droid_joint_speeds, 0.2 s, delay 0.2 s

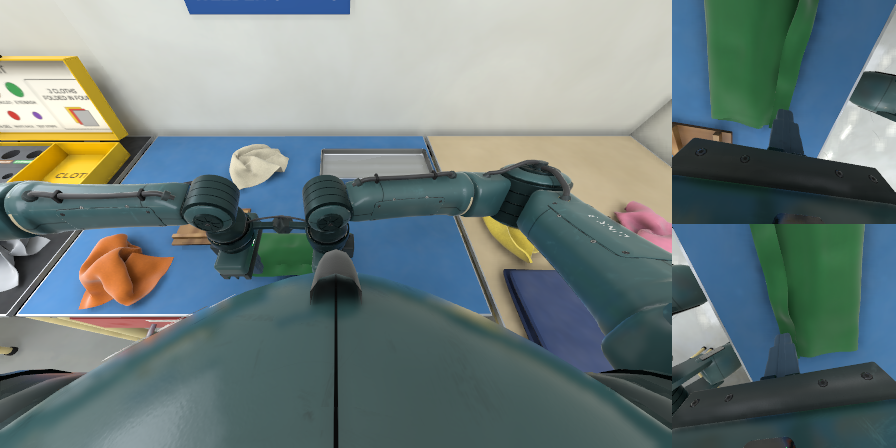R joints 69 14 -89 115 70 -95 10, 303 15 834, 0 1 -100, 100 -1 0, 0. L joints 75 52 -95 134 71 -85 -7, 304 168 834, 1 0 -100, -100 1 -1, 0. Torso joints 357. Base. Head 0 54. Camera 102 0 1275, 58 0 -81, 0 -100 0

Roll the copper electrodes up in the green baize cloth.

[-0.01, 0.00, -0.01, -0.01, -0.02, 0.01, -0.01, 1.00, -0.02, -0.02, -0.01, -0.01, -0.02, 0.01, 0.01, 1.00, 0.000, 0.000, 0.000, 0.00, 0.00, 0.00]
